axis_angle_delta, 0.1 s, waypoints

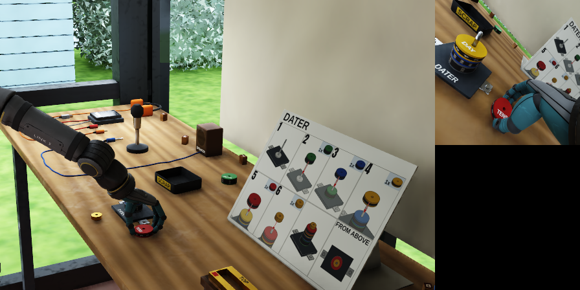R 396 -374 813, 0 -1 -100, 92 -38 0, 37, tips 12 14 104, 20 63 105, 5 64 105. Base. Camera -382 -1380 1459, 67 67 -33, 71 -70 4

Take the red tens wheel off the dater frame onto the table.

position: 0.0 0.0 0.1; rotation: 0.78 0.59 0.21 0.7; gripper: 3.9; thumb: 0.1 0.0 0.0; index: 0.0 0.1 0.0; middle: 0.0 0.2 0.0
